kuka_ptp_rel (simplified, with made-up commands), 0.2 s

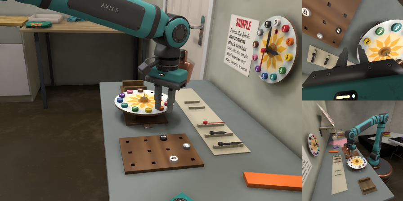R joints -15 -7 115 1 72 -23, 559 133 79, 0 1 -100, -61 79 1, 30. Base. Camera 288 -531 414, 30 86 -41, 95 -31 5

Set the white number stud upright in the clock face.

PTP_REL {A1 5.12, A2 -1.53, A3 2.25, A4 -0.28, A5 -0.94, A6 -5.36}
